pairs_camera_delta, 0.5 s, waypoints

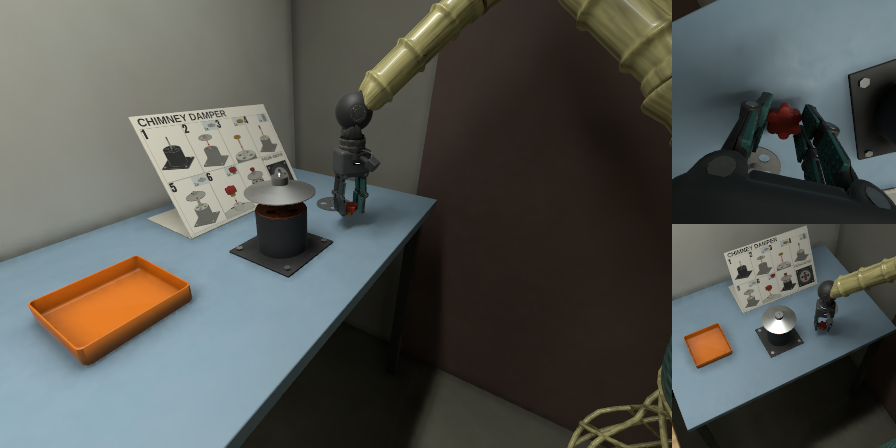R 35 -50 803, -2 89 45, -92 16 -36, 40. Camera 375, 3 -89 -45

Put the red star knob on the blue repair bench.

position x=+0 y=+31 z=+15 rotation rx=+0.0 ry=+4.3 rz=+2.4 grip=-13
